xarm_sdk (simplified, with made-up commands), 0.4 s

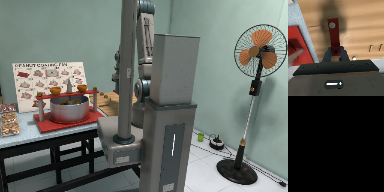R 457 25 116, 0 -1 -100, 21 -98 1, 28. Base. Camera -785 360 489, 89 -36 -29, -35 -93 7
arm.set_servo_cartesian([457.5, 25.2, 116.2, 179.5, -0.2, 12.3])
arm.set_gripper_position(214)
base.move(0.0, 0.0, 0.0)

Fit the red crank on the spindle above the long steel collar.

arm.set_servo_cartesian([425.9, 96.1, 189.9, 179.7, 0.0, -8.2])
arm.set_gripper_position(4)
base.move(0.0, 0.1, 0.0)
